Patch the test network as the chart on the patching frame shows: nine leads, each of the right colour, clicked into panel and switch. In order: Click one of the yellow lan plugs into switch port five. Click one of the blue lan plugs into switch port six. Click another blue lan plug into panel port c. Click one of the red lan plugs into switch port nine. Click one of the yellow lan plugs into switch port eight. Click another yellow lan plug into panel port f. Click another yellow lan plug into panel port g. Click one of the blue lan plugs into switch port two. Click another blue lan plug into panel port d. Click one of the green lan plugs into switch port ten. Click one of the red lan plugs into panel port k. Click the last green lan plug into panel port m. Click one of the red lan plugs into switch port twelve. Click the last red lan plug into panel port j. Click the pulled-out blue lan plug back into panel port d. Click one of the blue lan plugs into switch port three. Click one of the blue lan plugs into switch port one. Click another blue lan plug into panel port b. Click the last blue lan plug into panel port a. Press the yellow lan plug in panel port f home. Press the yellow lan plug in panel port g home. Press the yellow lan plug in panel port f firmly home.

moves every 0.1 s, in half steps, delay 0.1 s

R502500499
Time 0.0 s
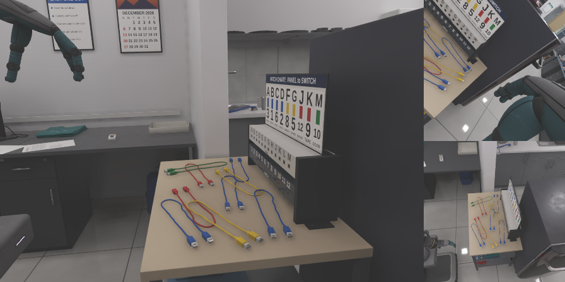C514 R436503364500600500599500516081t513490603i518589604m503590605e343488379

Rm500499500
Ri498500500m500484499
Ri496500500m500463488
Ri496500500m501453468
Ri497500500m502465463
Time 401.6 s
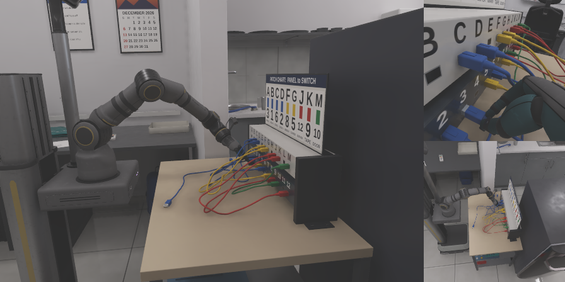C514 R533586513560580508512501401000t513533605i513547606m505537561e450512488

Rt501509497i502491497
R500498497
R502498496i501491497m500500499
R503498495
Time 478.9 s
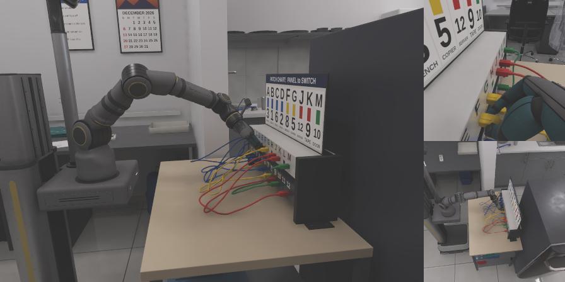C514 R543567486568573508498513401000t505530602i513548605m505537553e444508474

R501506504t504510497i502489496m500501500
Rt500499500i500501500m500499500
R503502503m500499501
R489490499t500498500i500500499
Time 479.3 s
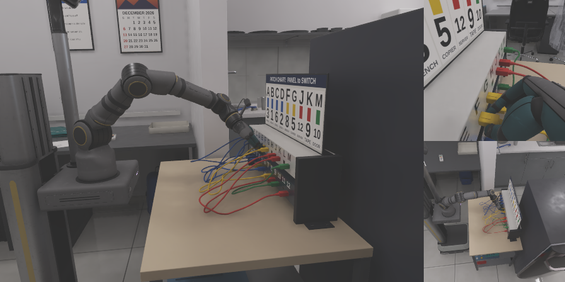C514 R543567487569572509499513401003t505529602i513551606m505537553e444508474

R465472493t500497500i500500499
R424446486t501494500i499504499m500500501
R388426480497500500500t504494502i499506500m500500504
R361418477494500500500t506496502
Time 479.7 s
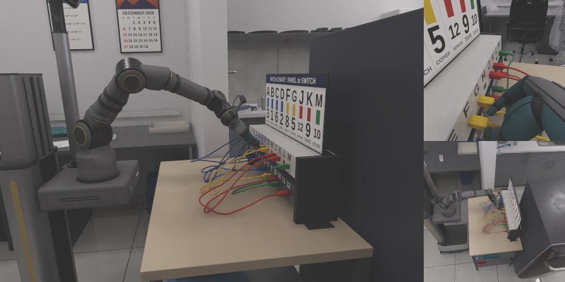C514 R534561485569572509499513401010t506524603i513555605m505537555e435500473

R353420476493500501500t506498501i500502500m500498504
R364436480493500504500t504499501m500500505
R385452483491500505500
R413466488493502504500m500501503
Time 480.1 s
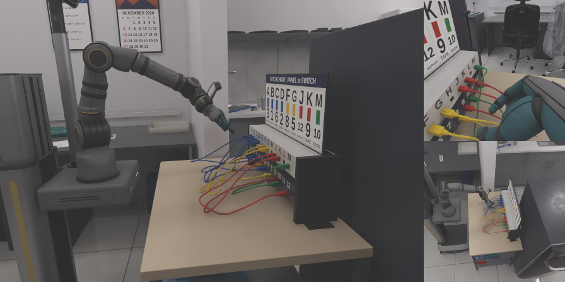C514 R513549482569572507500510401013t512521605i513558605m505536561e407486489

R437472491t501500500
R461478494
hold
R492494497
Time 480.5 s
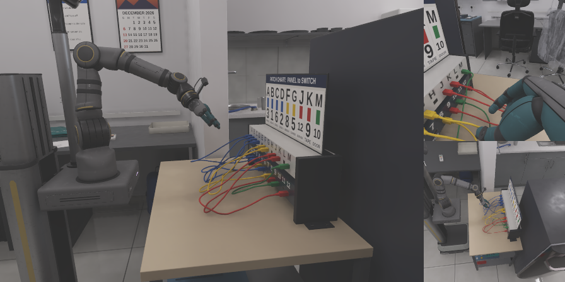C514 R505546481569573505499508400013t513521605i513558605m506536562e397487504

hold
hold
hold
hold
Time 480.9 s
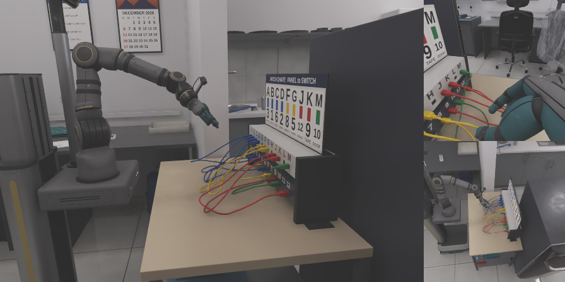C514 R504545481568573505499508400013t513521605i513558605m506536562e395487505

hold
hold
hold
hold
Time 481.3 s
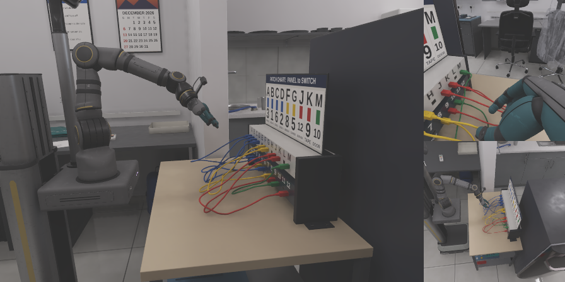C514 R504545481568573505499508400013t513521605i513558605m506536562e396487505

hold
hold
hold
hold
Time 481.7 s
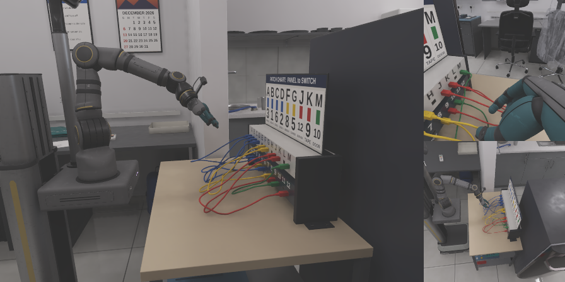C514 R504545481568573505499508400013t513521605i513558605m506536562e396487505

done
